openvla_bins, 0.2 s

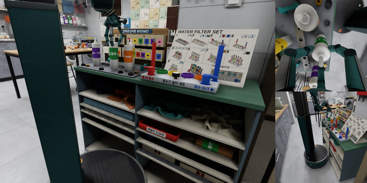R -147 -295 919, -2 94 35, -90 13 -42, 45, tips 0 -31 151, 27 16 152, -26 15 152. Base. Camera 983, 2 -94 -35

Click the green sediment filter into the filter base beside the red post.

135 104 122 149 128 128 52 128 128 128 128 128 128 128 128 128 128 128 128
